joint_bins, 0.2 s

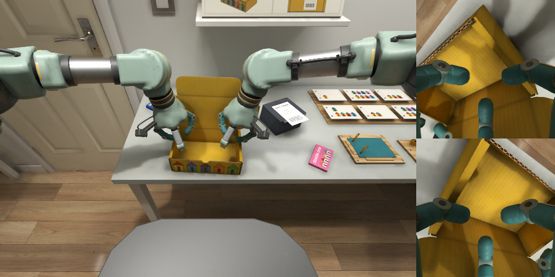R joints 106 27 -113 99 127 -70 -6, 504 -63 93, 0 24 -97, 0 97 24, 37, tips 0 -27 133, 23 13 132, -23 13 132. L joints 100 30 -103 102 122 -84 -9, 501 83 95, 4 -18 -98, 23 96 -16, 39, tips 0 27 132, 24 -14 133, -24 -13 132. Torso joints 275. Base. Head 0 47. Camera 106 0 530, 68 0 -74, 0 -100 0

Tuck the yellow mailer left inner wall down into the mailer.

128 128 128 128 128 128 128 68 128 128 128 128 128 128 128 128 128 127 127 128 124 131 134 141 68 128 130 129 130 126 129 126 126 129 128 128 128 128 128 128
